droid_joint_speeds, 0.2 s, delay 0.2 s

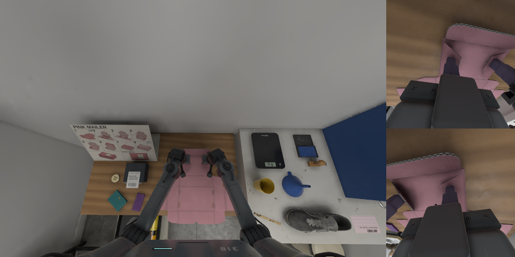R joints -9 -3 -14 84 -15 -73 28, 341 -86 820, 0 16 -99, -1 -99 -16, 0. L joints -9 -4 -22 86 7 -77 14, 341 54 840, 0 -11 -99, -1 -99 11, 0. Torso joints 640. Base. Head 0 69. Camera 216 0 1747, 36 0 -93, 0 -100 0

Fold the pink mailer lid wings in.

[0.00, 0.00, 0.00, 0.00, 0.00, 0.00, 0.00, 1.00, 0.05, -0.03, 0.03, -0.19, -0.02, 0.13, 0.00, 1.00, 0.000, 0.000, 0.000, 0.00, 0.00, 0.00]
